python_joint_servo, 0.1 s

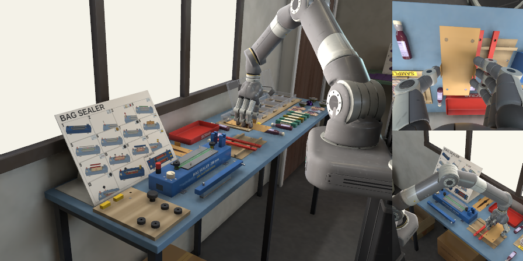R joints 62 47 7 82 -21 62 -143, 411 -529 93, 1 3 -100, 31 95 3, 78, tips 0 -51 176, 30 44 178, 0 51 179, -30 43 178. Torso joints 771. Base. Camera 196 1032 595, 27 -90 -34, -96 -29 3
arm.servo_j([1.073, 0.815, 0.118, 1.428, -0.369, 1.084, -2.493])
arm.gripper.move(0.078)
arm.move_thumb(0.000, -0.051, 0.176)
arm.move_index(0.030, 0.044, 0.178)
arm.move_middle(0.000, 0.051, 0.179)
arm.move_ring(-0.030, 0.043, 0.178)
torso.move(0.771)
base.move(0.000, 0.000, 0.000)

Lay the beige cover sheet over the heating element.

arm.servo_j([1.023, 0.749, 0.096, 1.507, -0.334, 1.060, -2.340])
arm.gripper.move(0.063)
arm.move_thumb(0.000, -0.047, 0.176)
arm.move_middle(0.000, 0.043, 0.178)
arm.move_ring(-0.030, 0.044, 0.178)
